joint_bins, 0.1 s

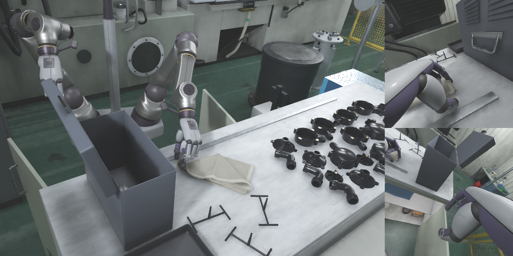R joints -36 -7 106 -40 64 42, 395 -212 186, 0 0 -100, 100 0 0, 26, tips 17 17 137, 25 84 139, 5 36 98, -11 31 88. L joints -7 22 110 -94 13 105, 629 178 31, 23 -30 -93, -96 -23 -17, 19, tips 17 -22 137, 25 -80 138, 5 -36 98, -11 -31 88. Camera 1432 -78 764, -77 28 -57, 29 95 8

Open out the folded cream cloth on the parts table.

126 130 128 127 128 132 61 128 128 128 128 128 128 128 128 128 128 128 128 126 128 126 138 129 119 48 128 128 128 128 128 128 128 128 128 128 128 128
